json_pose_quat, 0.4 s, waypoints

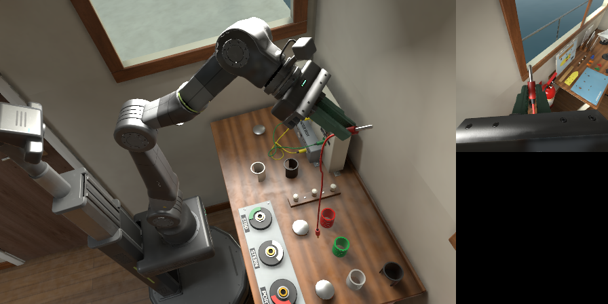R 517 -285 1506, 58 -61 -53, -72 -69 0, 12. Camera 296 -598 1940, 3 62 -79, 96 -25 -16
{"arm": {"position": [0.517, -0.285, 1.506], "rotation": [0.190, 0.804, -0.345, 0.445], "gripper": 0.012}}

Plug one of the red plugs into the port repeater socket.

{"arm": {"position": [0.517, -0.284, 1.507], "gripper": 0.000}}
